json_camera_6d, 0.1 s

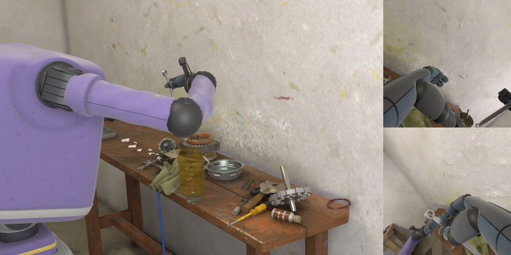R -63 -134 1968, -81 18 56, 51 -27 82, 6, tips 17 28 105, 26 50 106, 7 50 106. L -175 -62 2203, 58 17 -79, -81 22 -55, 83, tips 17 11 104, 26 -92 107, 7 -92 107. Camera 1369, -6 -96 -27
{"right": {"position": [-0.063, -0.134, 1.968], "rotation": [-0.297, -0.947, -0.126, 0.510, -0.269, 0.817], "gripper": 0.006, "thumb": [0.017, 0.028, 0.105], "index": [0.026, 0.050, 0.106], "middle": [0.007, 0.050, 0.106]}, "left": {"position": [-0.175, -0.062, 2.203], "rotation": [-0.083, -0.960, -0.269, -0.808, 0.222, -0.546], "gripper": 0.083, "thumb": [0.017, 0.011, 0.104], "index": [0.026, -0.092, 0.107], "middle": [0.007, -0.092, 0.107]}}

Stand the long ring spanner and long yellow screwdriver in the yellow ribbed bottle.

{"right": {"position": [-0.057, -0.116, 1.972], "rotation": [-0.295, -0.946, -0.134, 0.510, -0.275, 0.815], "gripper": 0.000, "thumb": [0.021, 0.060, 0.088], "index": [0.026, 0.029, 0.093], "middle": [0.007, 0.038, 0.100]}, "left": {"position": [-0.175, -0.062, 2.203], "rotation": [-0.083, -0.960, -0.269, -0.808, 0.222, -0.546], "gripper": 0.083, "thumb": [0.017, 0.011, 0.104], "index": [0.026, -0.092, 0.107], "middle": [0.007, -0.092, 0.107]}}
